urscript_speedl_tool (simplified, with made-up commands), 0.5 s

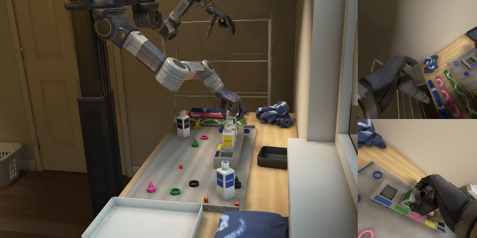R 199 540 1611, 0 100 1, 98 0 -22, 39, tips 15 19 124, 23 72 125, 6 73 125, -10 43 56, -22 41 51. L 190 226 1957, 0 100 0, -98 0 22, 96, tips 15 12 123, 23 -106 124, 6 -106 125, -10 -40 66, -21 -39 60. Base. Camera 674, -2 32 95, 100 5 0

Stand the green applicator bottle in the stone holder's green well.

right: speedl(in_tool([-0.001, 0.001, 0.041, 0.00, 0.00, 0.00]), a=5)
right: rq_move(191)
right: set_thumb([0.000, 0.000, 0.000])
right: set_index([0.000, 0.000, 0.000])
right: set_middle([0.000, 0.000, 0.000])
right: set_ring([0.000, 0.000, 0.000])
right: set_little([0.000, 0.000, 0.000])
left: speedl(in_tool([0.000, 0.000, 0.000, 0.00, 0.00, 0.00]), a=5)
left: rq_move(0)
left: set_thumb([0.000, 0.000, 0.000])
left: set_index([0.000, 0.000, 0.000])
left: set_middle([0.000, 0.000, 0.000])
left: set_ring([0.000, 0.000, 0.000])
left: set_little([0.000, 0.000, 0.000])
set_base([0.000, 0.000, 0.000])
